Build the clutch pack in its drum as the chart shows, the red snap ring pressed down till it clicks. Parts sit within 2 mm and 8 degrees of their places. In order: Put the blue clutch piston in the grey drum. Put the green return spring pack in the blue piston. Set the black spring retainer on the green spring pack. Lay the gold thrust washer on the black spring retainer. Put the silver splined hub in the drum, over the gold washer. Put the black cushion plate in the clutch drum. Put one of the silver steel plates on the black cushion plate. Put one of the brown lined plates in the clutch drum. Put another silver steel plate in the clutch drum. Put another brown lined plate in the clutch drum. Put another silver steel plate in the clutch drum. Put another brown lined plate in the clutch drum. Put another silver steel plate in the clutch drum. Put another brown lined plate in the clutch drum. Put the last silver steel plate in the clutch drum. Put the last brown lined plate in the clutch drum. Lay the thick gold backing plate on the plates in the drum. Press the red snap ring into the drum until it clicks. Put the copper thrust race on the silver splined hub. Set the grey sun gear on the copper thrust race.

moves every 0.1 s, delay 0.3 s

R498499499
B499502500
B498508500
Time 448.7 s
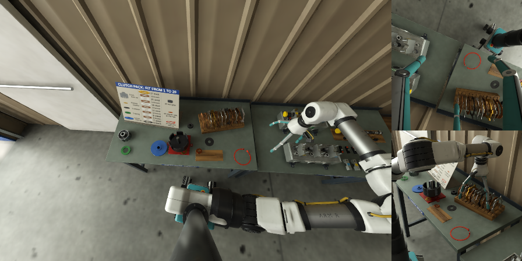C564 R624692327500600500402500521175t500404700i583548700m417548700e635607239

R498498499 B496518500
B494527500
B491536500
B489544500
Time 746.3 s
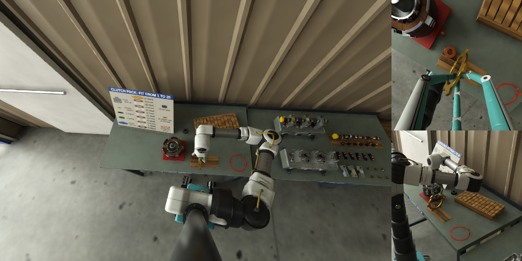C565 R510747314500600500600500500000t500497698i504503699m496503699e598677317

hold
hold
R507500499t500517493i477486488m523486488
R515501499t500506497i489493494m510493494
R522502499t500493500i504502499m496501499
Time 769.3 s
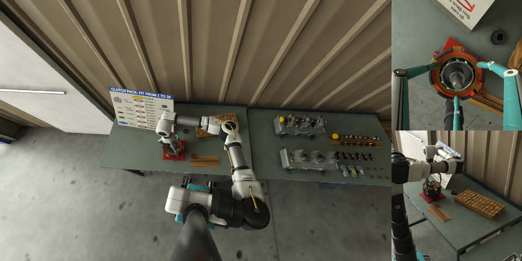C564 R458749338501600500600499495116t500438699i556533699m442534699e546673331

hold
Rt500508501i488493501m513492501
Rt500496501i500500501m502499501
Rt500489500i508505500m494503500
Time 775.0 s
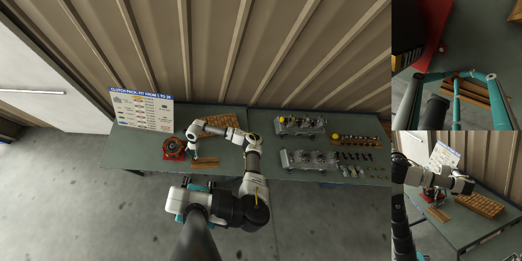C565 R498774324501596473600497493015t500484698i511507697m489506697e582691320

Rt500502500
R498494498
R498488498t500502500i497498500m502499500
R497484493500500501500t500498501i502501501m498501501
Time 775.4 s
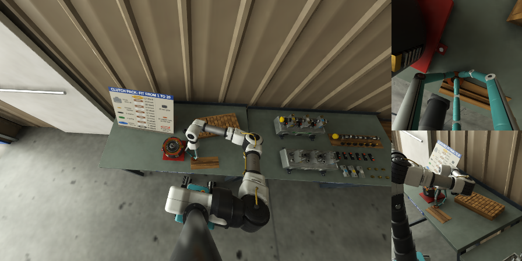C565 R498774324501596473600497493009t500488698i509506697m491505697e582691320

R496484488500499503500t500485502i514508502m486508502
R496487482500497506500t500473502i525514503m475514503
R495490479501495509500t500475501i523513502m477514502
R496492477501494511500t500486500i514508500m486508500
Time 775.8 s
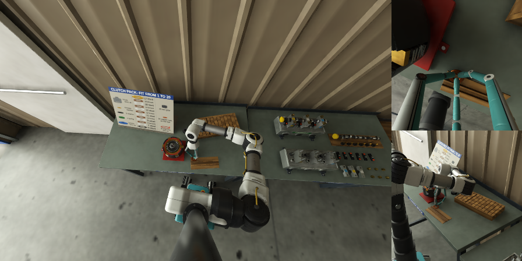C565 R497770323500596473600498493018t500483699i513507698m487507698e583690320

R495493477501494512500
R496494479500494511500
R496495482500495510500
R497497488
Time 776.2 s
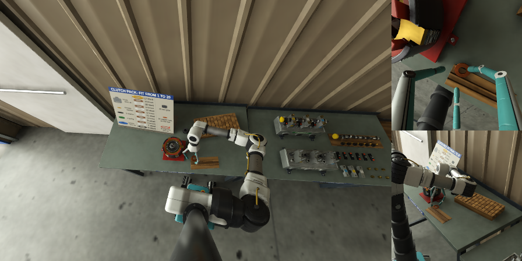C565 R496767316492596474600508499069t500459700i535520699m465520699e588691317

R497498493500498504500
hold
hold
R499499499
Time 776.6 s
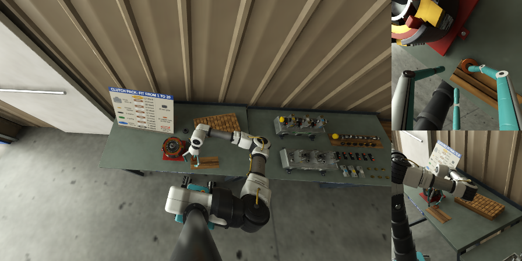C564 R494766312485595474599517503070t500458700i536521699m464521699e592692314

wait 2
R499505499
R499512500
R499515500
R498513500
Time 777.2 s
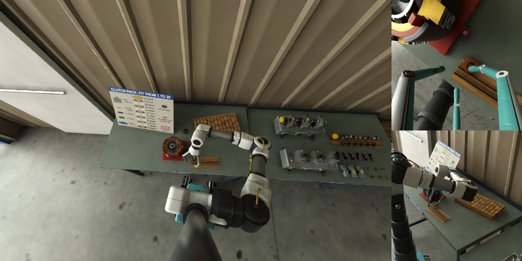C565 R494766312484595474598517503070t500458700i536521699m464521699e592692314

R498508500
R498503502
R499501505
R499500509
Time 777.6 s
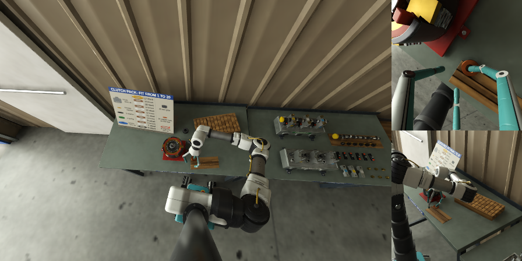C565 R494770312484595474598517503070t500458700i536521699m464521699e592694313

R499501512
R498502514
R498502516
R498501518
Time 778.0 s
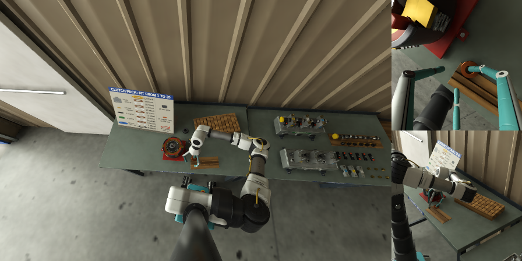C564 R494771314484595474598517503070t500458700i535521699m464521699e592694314

R498501518i502501501
R498500518i503501501
R497500516
R498500513i505502501
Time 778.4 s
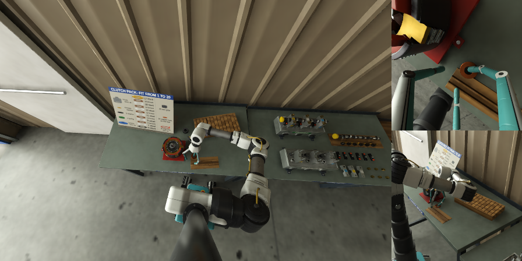C564 R494772320484595474598517503068t500458700i534520699m464521699e590694315

hold
R499499502t500501500i501500501m501500500
R499493499501499500500t500502500i499499500m502499500
R499485498502498499500t500506499i493496499m507496499
